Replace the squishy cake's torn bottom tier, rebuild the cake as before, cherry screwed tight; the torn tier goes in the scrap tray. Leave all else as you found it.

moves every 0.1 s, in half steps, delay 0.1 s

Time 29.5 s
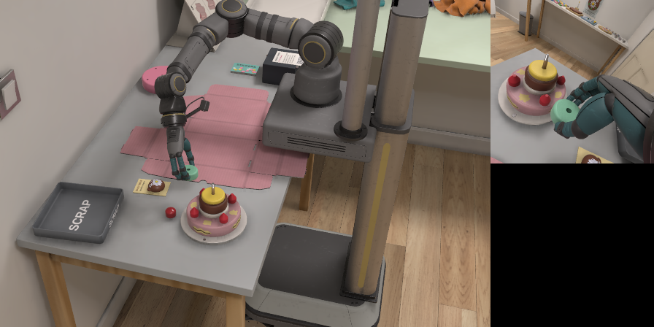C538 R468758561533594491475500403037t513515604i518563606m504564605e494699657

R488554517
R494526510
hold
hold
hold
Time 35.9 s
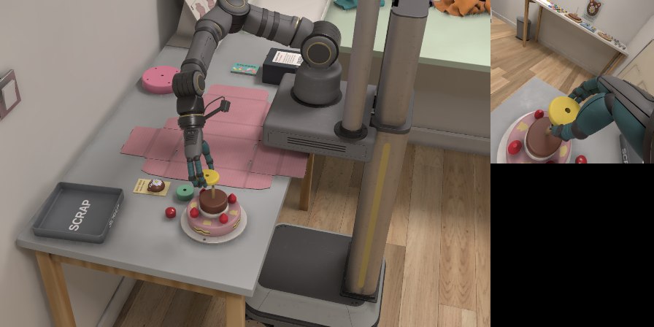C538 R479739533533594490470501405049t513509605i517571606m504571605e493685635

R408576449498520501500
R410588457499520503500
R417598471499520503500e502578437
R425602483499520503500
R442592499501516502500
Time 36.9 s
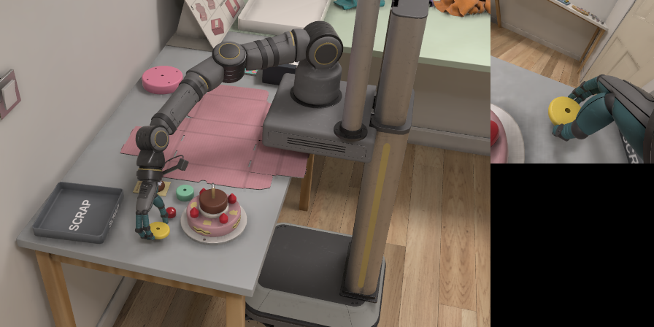C538 R452769523530594484450501413048t512510605i517570606m504570605e494707617

hold
hold
hold
R500498500
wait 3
R501514502
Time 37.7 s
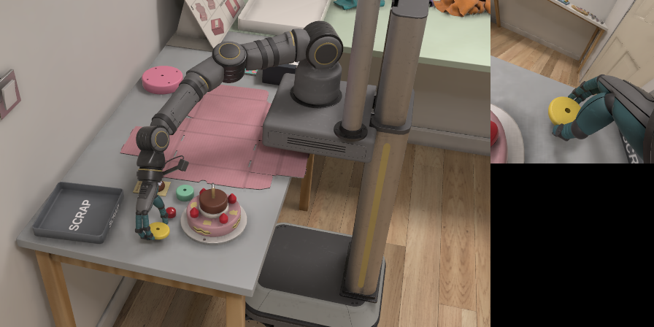C538 R452769523530594484450501413047t512510605i517570606m504570605e494707617

R501528502
R501532502
R501522502
R499512503t500501500i500499500
Rt500499500i500501500m500501500
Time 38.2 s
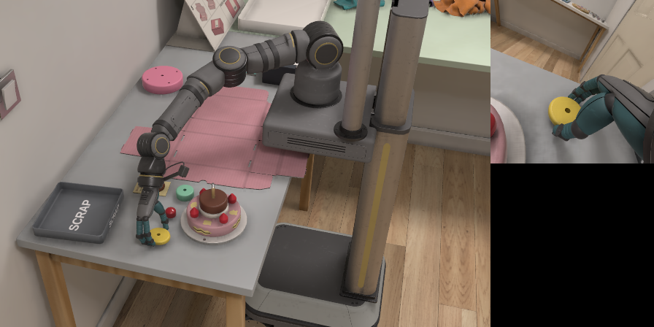C538 R452774523530594484450501413048t512510605i517570606m504570605e494710616

Rt500498500i500502500m500502500
Rt500498500i500503500m500503500
R501500502t500497500i500503500m500504500
Rt500494500i500506500m500507500
Rt500492500i500506500m500510500
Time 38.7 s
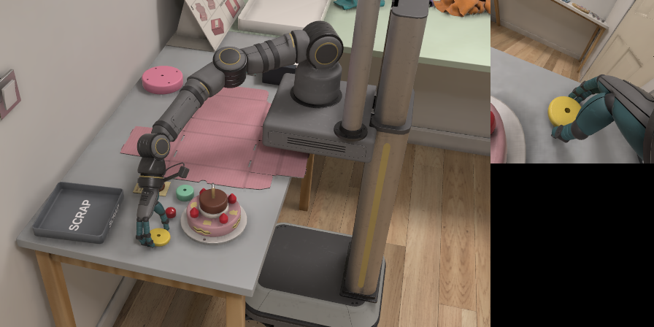C538 R452775523529594483450500413055t512506605i517574606m504573605e494710616

Rm499510500
Rm499508500
Rm499506500
R501494502t500495500i500505500m499508500
R504478503t500492499i500507499m500511499
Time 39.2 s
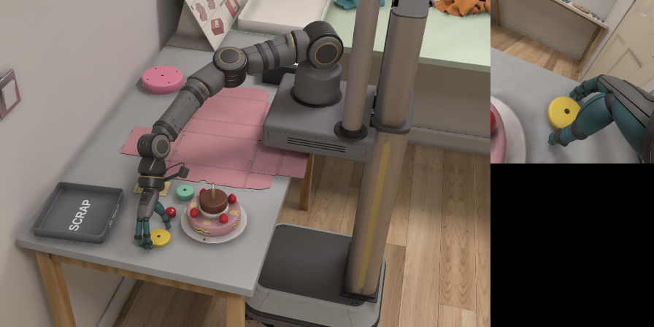C538 R453775523529594483450500413071t512499605i518580606m503584605e494710616

R510456506499498498500i500507499m500508499
R525432515499492498500m501500500
R544416523500486500500m500496501e486444554
R561412530500482500500e488442566
R570414535500482500500e493440568
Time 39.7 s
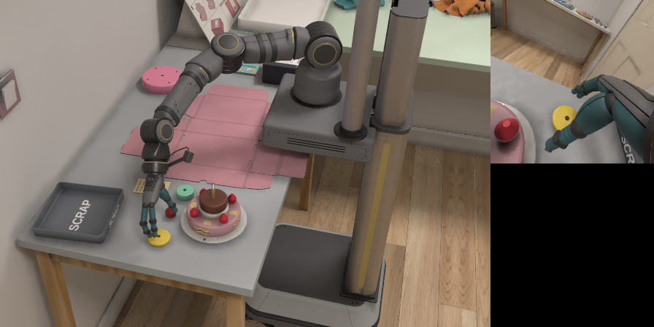C538 R459761526530594485456500410081t512492604i518587605m503588605e492700624

R578422537499482498500m500499500
R586432540500480500500
R590438543500480500500
R587440542499482498500
R576450537499484498500
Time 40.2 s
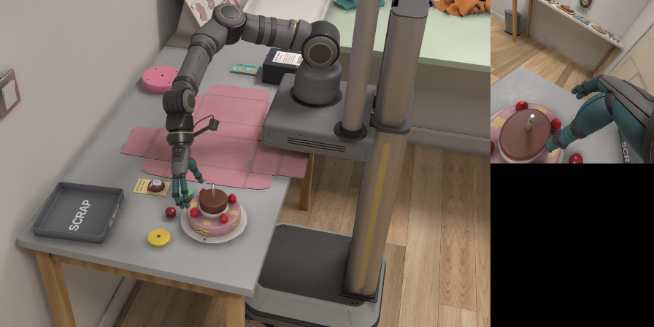C538 R478746535532594490469500405081t512492604i518587605m503587605e493687639

R558460527499488498500
R533476517
hold
hold
hold
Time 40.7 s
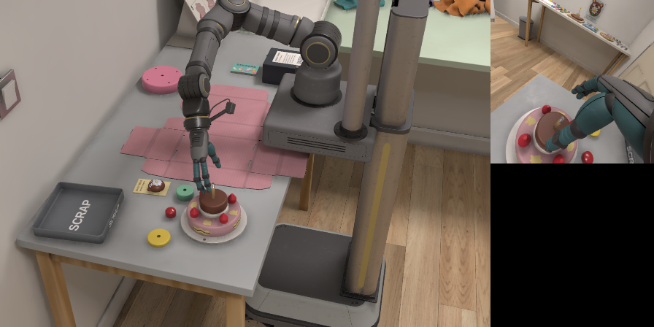C538 R485741538533594491474500403081t512492604i518587605m503587605e494683643

R501518502
R501538502
R501562502
R500572500e489536492
R501570502
R499558503t500505501i500496501m500497500
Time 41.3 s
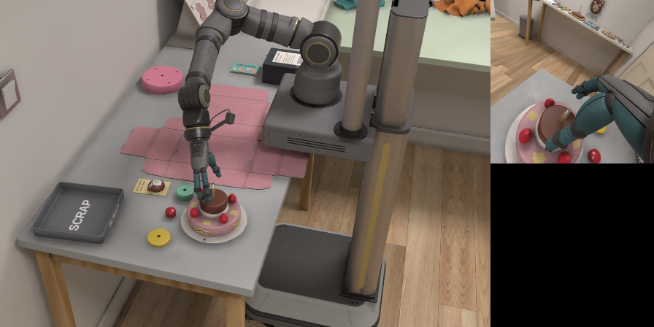C538 R486752538533594491474500403081t512492604i518587605m503587605e492689642

R499536503t500507501i500494501m500495500
R499520503i500494500m500495500
R501508502t500504500i500496500m500495500
R501502502t500503500i500497500m500495500
Rt500501500i500499500m500499500
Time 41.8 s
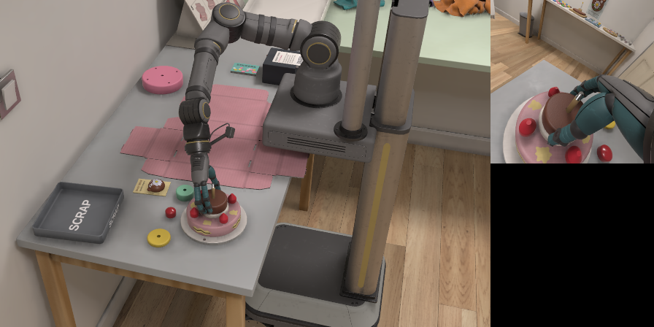C538 R485759538533594491474500403069t512499605i517580605m503581605e492691641

Rt500506500i500497500m500498500
Rt500510501i500494501m500498500
R501496502i500495501
R501480502i500495500m500497500
R500460500t501507500
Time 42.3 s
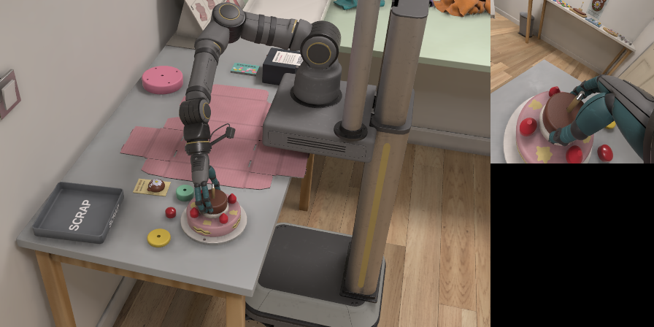C538 R486758538533594491474500403063t512502605i518577606m503578605e492690641

R498442501t501506500i500496500
R498436501t501505500i500497500m500499500
R499434503i500498500
R501432502
R501432502t500506500i500497500m500499500e507480505
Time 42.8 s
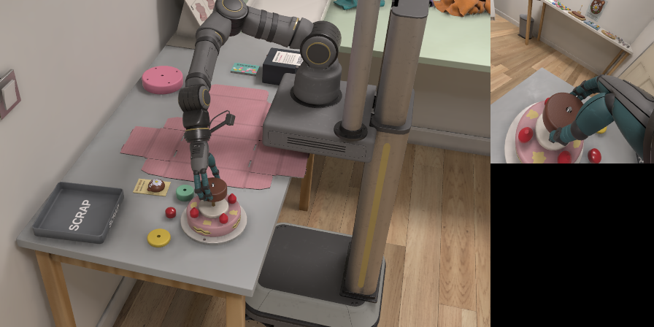C538 R485746538533594491474500403061t513502605i518576606m503576605e494684643

R503436496500498500500
R507452474500496500500i500496500m500498500
R518472447500492500500
R529492414500488500500i500496500m500497500
R537506398500486500500m500498500
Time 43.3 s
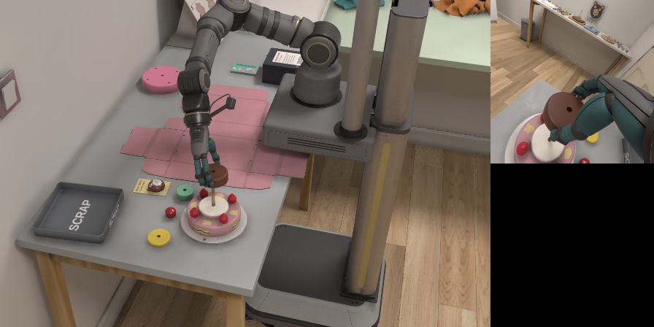C538 R487735532533594492477500403060t513503605i518576605m503576605e494682636

R536526396500484500500
R533548404500482500500
R526576425498482501500
R519598444498484501500e508576429
R515610457498486501500e511580441
